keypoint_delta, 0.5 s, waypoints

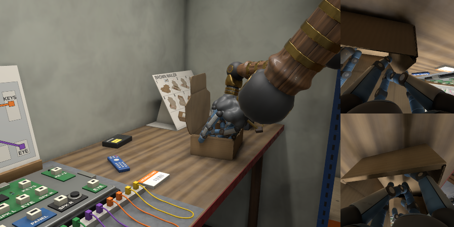R 219 366 1189, -22 96 -20, 17 -16 -97, 0, tips 0 25 162, 35 6 185, -1 35 190, -32 4 190. L 153 333 1048, -57 80 21, 39 48 -79, 0, tips 0 -27 160, 31 -4 189, -1 -36 190, -33 -2 190. Base. Camera 401, 0 22 98, 100 -1 0

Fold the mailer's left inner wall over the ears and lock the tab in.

R504510498495498500495498500t500502499i514501506m500497500r500500500 L483501494510505507513506509t500498499i502500501m500503499r504496499 B500500500
